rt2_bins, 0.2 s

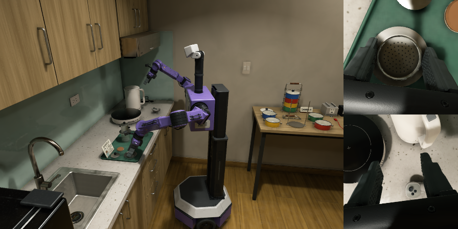R 461 -495 1133, 53 -22 -82, -38 -92 0, 55. L 559 268 854, 49 2 -87, 4 -100 0, 65. Base. Camera 325 1631 1705, -4 -92 -39, -100 5 -2

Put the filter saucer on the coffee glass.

0 128 128 128 128 128 128 105 128 128 128 128 128 128 89 128 128 128
